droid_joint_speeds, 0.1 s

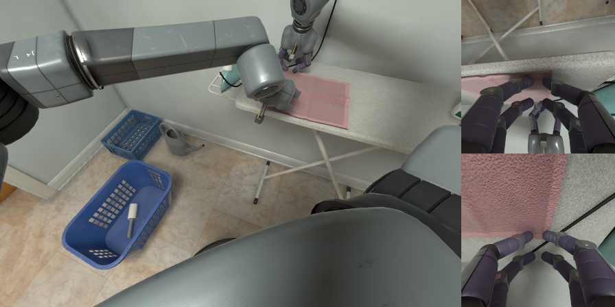R joints -27 123 12 88 -81 59 148, 667 -535 907, 30 -30 -91, 71 71 0, 16, tips 22 -17 175, 22 17 175, -22 15 175, -22 -15 175. L joints 99 1 -94 91 -113 51 137, 502 -367 915, 41 -58 -71, 82 57 0, 14, tips 22 16 175, 22 -17 175, -22 -17 175, -22 17 175. Torso joints 502. Camera 115 -28 1312, 52 -22 -83, -40 -92 0

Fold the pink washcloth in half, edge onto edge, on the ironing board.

[0.03, 0.00, -0.01, 0.03, -0.01, 0.01, 0.02, 1.00, 0.000, 0.000, 0.000, 0.000, 0.000, 0.000, 0.000, -0.001, -0.009, 0.000, 0.000, 0.000, 0.00, 0.01, 0.00, 0.01, 0.00, 0.00, 0.01, 1.00, 0.000, -0.011, -0.004, 0.000, 0.009, -0.004, 0.000, 0.012, -0.004, 0.000, -0.012, -0.004, 0.000]
